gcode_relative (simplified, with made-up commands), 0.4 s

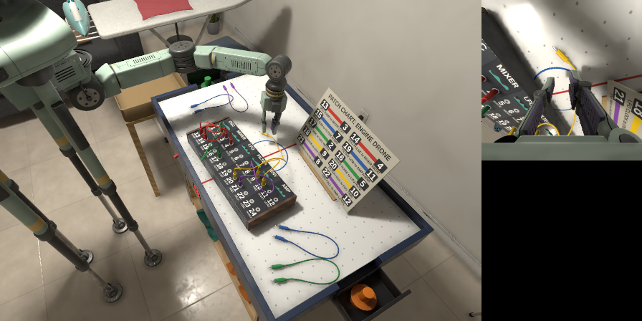R 650 -467 833, -16 -4 -99, 75 -65 -9, 26. Base. Camera -47 -921 1660, 48 41 -78, 65 -76 0

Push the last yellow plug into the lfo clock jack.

G91 G1 X0.7 Y0.6 Z3.9 A-0.7 B-0.7 C-5.6 S19.8
